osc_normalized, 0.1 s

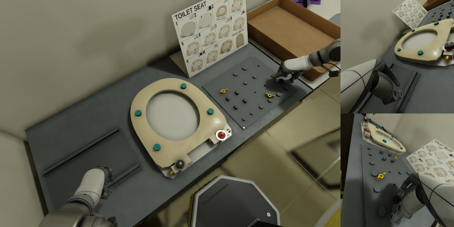R 437 -482 19, 2 2 -100, 71 70 2, 11, tips 17 31 122, 18 69 123, 7 47 70, -11 45 62. L 463 383 106, 0 0 -100, -87 50 0, 5, tips 16 -35 135, 17 -65 135, 7 -47 81, -11 -43 71. Base. Camera 295 226 711, 40 -22 -89, -56 -83 -4

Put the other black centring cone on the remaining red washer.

[-0.010, 0.125, 0.071, 0.000, 0.000, 0.000, 1.00, 0.000, 0.000, 0.000, 0.000, 0.000, 0.000, 0.000, 0.000, 0.000, 0.000, 0.000, 0.000, 0.000, 0.000, 0.000, 0.000, 0.000, 0.000, 0.91, 0.000, 0.000, 0.000, 0.000, 0.000, 0.000, 0.000, 0.000, 0.000, 0.000, 0.000, 0.000, 0.000, 0.000, 0.000]
